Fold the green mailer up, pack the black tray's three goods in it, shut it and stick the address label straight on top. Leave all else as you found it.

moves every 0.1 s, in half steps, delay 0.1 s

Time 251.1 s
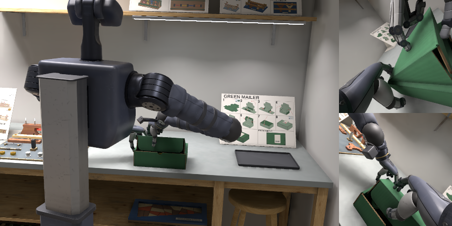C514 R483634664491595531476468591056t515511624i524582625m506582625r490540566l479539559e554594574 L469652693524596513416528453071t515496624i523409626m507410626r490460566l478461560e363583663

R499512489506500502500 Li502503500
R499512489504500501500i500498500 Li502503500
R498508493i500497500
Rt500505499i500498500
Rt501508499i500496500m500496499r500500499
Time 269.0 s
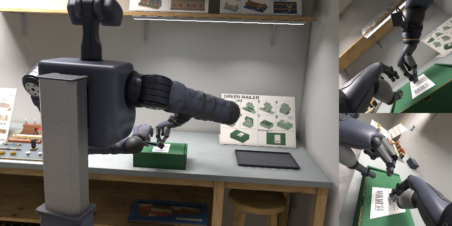C514 R494641671489599509420486558000t516548623i525551625m506549624r490543556l478542551e555580586 L477631658513565575488576436032t515477624i524430626m506430625r490460566l478461560e390628628

R500520500 L431478526481514505500
R500520500t501512495i496491497m500494497r500501499l500500499 L428478523481512505500t500503500i500497500m500497500
Rt501516493i496489496m500493496r500500499 L428480523481512505500e412466528
R501522498t501514493i496490496 L435482524482512503500m500498500
Rt501511495i497492496m499495497r500499501l501500501 L461488519487508503500
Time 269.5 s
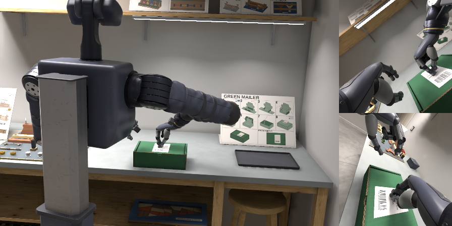C514 R494642670488599509420485558000t516548623i524551626m506548624r490544556l478542550e555581586 L458625663519578560476563426040t515481624i524426626m506426625r490460566l478461560e366621635

R501518498t500510496i497492497m499496498
R501506498t501514494i497490496m499494497l501499502
R502492494t502517493i497489495m499492496
R499486476t501513495i497490496m499494497l501500500
R495484459
